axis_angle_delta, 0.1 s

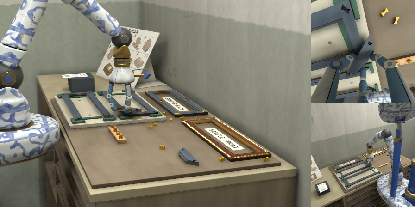R 464 33 74, -1 -1 -100, -72 -70 1, 40, tips 0 -27 152, 24 14 152, -25 14 152. Base. Camera 28 -1766 554, 29 92 -25, 95 -30 0

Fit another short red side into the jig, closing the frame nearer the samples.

position: 1.1 6.5 0.0; rotation: 0.08 -0.01 1.00 7.8; gripper: 2.5; thumb: 0.0 0.9 -0.3; index: -0.1 -0.6 -0.1; middle: 0.2 -0.6 -0.1
base: 0.0 0.0 0.0
